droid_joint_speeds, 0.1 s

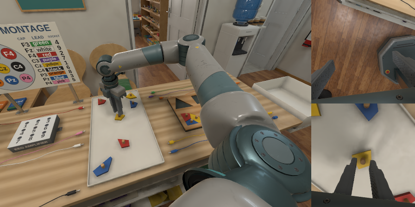R joints 97 46 -104 100 -87 80 134, 616 -280 55, 0 0 -100, -99 -17 0, 28. L joints -5 120 12 130 118 -76 41, 390 411 228, 0 0 -100, 0 -100 0, 128. Torso joints 622. Base. Head -45 41. Camera 114 -59 556, 53 -53 -66, -71 -71 0

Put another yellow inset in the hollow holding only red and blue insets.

[-0.08, 0.00, -0.02, -0.01, -0.07, -0.07, 0.01, 0.78, 0.01, 0.00, 0.00, 0.00, 0.00, 0.00, 0.00, 0.00, 0.000, 0.000, 0.000, 0.00, 0.00, 0.00]
